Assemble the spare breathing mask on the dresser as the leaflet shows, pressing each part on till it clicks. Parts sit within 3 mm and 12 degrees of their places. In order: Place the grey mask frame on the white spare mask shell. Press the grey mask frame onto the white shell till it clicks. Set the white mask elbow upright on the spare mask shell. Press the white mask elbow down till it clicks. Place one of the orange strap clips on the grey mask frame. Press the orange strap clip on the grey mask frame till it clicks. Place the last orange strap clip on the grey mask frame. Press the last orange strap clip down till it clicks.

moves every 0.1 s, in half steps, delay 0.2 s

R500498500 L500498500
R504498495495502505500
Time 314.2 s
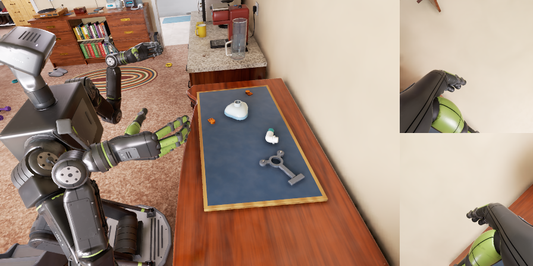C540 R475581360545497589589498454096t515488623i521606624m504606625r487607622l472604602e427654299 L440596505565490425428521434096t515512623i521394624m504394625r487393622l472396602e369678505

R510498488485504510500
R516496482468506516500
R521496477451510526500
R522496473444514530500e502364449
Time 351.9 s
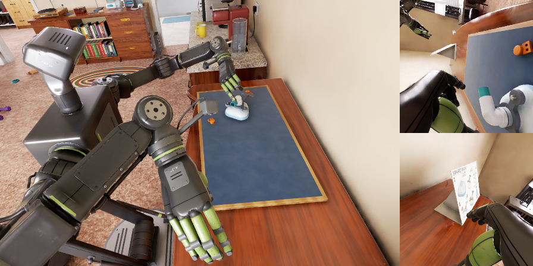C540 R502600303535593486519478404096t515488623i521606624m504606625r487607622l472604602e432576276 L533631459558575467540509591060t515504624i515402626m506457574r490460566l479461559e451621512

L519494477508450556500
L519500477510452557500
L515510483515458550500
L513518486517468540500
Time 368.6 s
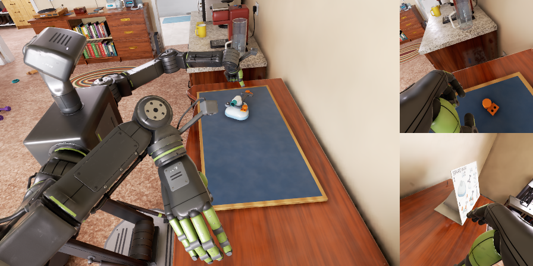C540 R502600303535593486520478404096t515488623i521606624m504606625r487607622l472604602e432576276 L544646503534594503519496402018t517476606i517430608m506456574r490460566l479461560e461609503

L498520510497490495500
L498504502498496498500
hold
hold
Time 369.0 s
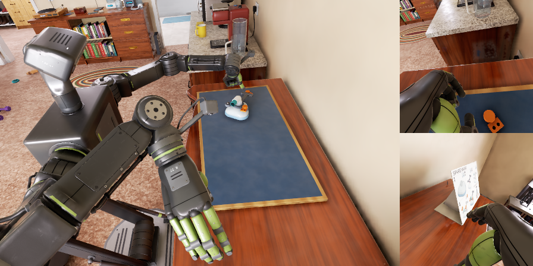C540 R502600303535593486520478404096t515488623i521606624m504606625r487607622l472604602e432576276 L543654509538592504534490407018t517476606i517430608m506456574r490460566l479461560e460613504

hold
hold
L498498498
L499496496
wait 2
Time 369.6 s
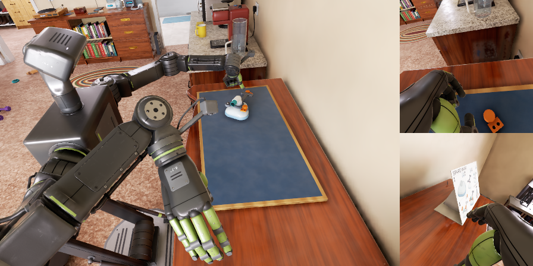C540 R502600303535593486520478404096t515488623i521606624m504606625r487607622l472604602e432576276 L543654509538592504535490407018t517476606i517430608m506456574r490460566l479461560e460613504

hold
L505494495500494500500
L512492488500488500500
L522492482500480500500
L526494478500474500500
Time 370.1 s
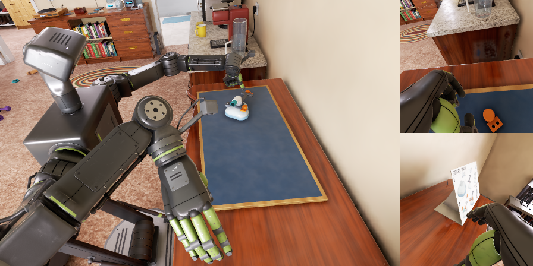C540 R502600303535593486520478404096t515488623i521606624m504606625r487607622l472604602e432576276 L543653508538592504535490407018t517476606i517430608m506456574r490460566l479461560e461613503

L520498479502476500500
L511500486502482500500
L503500494
hold
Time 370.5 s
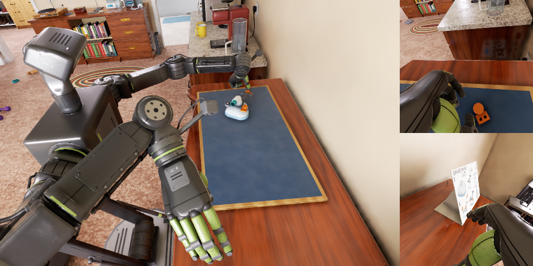C540 R502600303535593486519478404096t515488623i521606624m504606625r487607622l472604602e432576276 L549653504537592510549490413018t517476606i517430608m506456574r490460566l479461560e470612491

hold
hold
hold
hold
